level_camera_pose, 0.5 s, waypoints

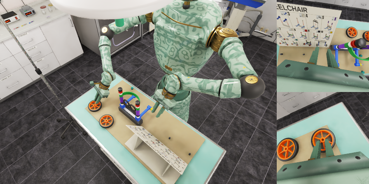R -310 904 642, -50 79 -36, -58 0 81, 15. L 78 749 448, -42 85 -31, -60 0 80, 27. Base. Camera 958, -2 78 62, 100 2 0
R423726411450579464442500581015 L519687362458585469440500580027 B500500500

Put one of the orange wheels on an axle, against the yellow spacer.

R423732410450579464442500581015
